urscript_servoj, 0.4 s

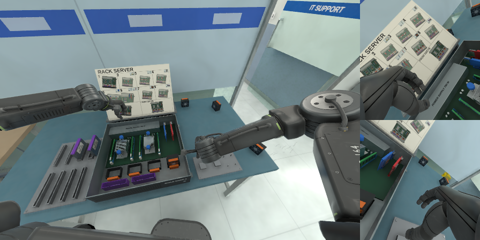R joints 97 25 -124 125 39 -74 117, 435 -54 117, 0 1 -100, 100 -2 0, 52, tips 12 7 105, 20 71 106, 5 72 106, -8 34 56, -18 33 50. L joints 112 69 -122 108 66 -49 50, 545 331 216, 0 0 -100, -100 0 0, 18, tips 13 -24 104, 20 -54 105, 6 -55 105, -8 -34 56, -18 -33 50. Torso joints 768. Base. Camera 134 8 633, 69 5 -72, 8 -100 0
servoj([1.6904, 0.4428, -2.1611, 2.1855, 0.6737, -1.2937, 2.0490]) # right
rq_move(90) # right
set_thumb([0.012, 0.007, 0.105]) # right
set_index([0.020, 0.071, 0.106]) # right
set_middle([0.005, 0.072, 0.106]) # right
set_ring([-0.008, 0.034, 0.056]) # right
set_little([-0.018, 0.033, 0.050]) # right
servoj([1.9597, 1.2049, -2.1335, 1.8890, 1.1461, -0.8567, 0.8726]) # left
rq_move(200) # left
set_thumb([0.013, -0.024, 0.104]) # left
set_index([0.020, -0.054, 0.105]) # left
set_middle([0.006, -0.055, 0.105]) # left
set_ring([-0.008, -0.034, 0.056]) # left
set_little([-0.018, -0.033, 0.050]) # left
set_torso([0.768])
set_base([0.000, 0.000, 0.0000])

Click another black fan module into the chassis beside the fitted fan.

servoj([1.7308, 0.7179, -2.2249, 2.1783, 0.6811, -1.2831, 2.0527]) # right
rq_move(89) # right
set_middle([0.005, 0.071, 0.106]) # right
set_little([-0.018, 0.032, 0.049]) # right
servoj([1.9723, 1.2015, -2.1516, 1.8884, 1.1461, -0.8497, 0.8769]) # left
rq_move(199) # left
set_thumb([0.013, -0.025, 0.104]) # left
set_index([0.020, -0.055, 0.106]) # left
set_ring([-0.009, -0.033, 0.056]) # left
set_base([0.000, 0.000, -0.0001])
